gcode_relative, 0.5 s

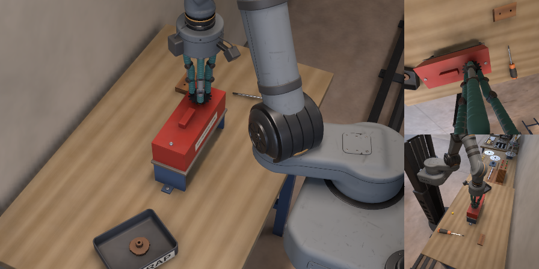R 469 -160 169, 0 0 -100, 46 -89 0, 26. Base. Camera 70 694 1059, 28 -61 -74, -91 -42 0

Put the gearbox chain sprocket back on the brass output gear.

G91 G1 X0.1 Y-0.2 Z-9.3 A0.0 B0.0 C0.0 S16.2
